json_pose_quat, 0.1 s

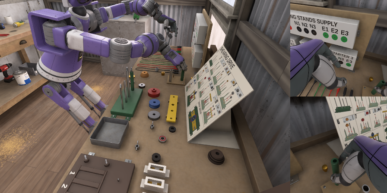R 667 52 95, 43 38 -82, 66 -75 0, 15, tips 15 25 124, 15 68 126, 6 44 74, -10 40 66. L 581 214 241, 33 -47 -82, -82 -58 0, 17, tips 15 -25 124, 15 -69 126, 6 -44 74, -10 -40 66. Base. Camera 627 -886 529, -16 80 -58, 98 20 0
{"right": {"position": [0.667, 0.052, 0.095], "rotation": [0.107, -0.893, -0.336, -0.278], "gripper": 0.015, "thumb": [0.015, 0.025, 0.124], "index": [0.015, 0.068, 0.126], "middle": [0.006, 0.044, 0.074], "ring": [-0.010, 0.040, 0.066]}, "left": {"position": [0.581, 0.214, 0.241], "rotation": [0.137, 0.847, -0.439, 0.268], "gripper": 0.017, "thumb": [0.015, -0.025, 0.124], "index": [0.015, -0.069, 0.126], "middle": [0.006, -0.044, 0.074], "ring": [-0.010, -0.040, 0.066]}, "base": [0.000, 0.000, 0.000]}

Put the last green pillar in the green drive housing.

{"right": {"position": [0.668, 0.054, 0.085], "gripper": 0.006, "thumb": [0.015, 0.034, 0.124], "index": [0.015, 0.059, 0.126], "middle": [0.006, 0.043, 0.074]}, "left": {"rotation": [0.137, 0.847, -0.438, 0.268], "thumb": [0.015, -0.024, 0.124]}}
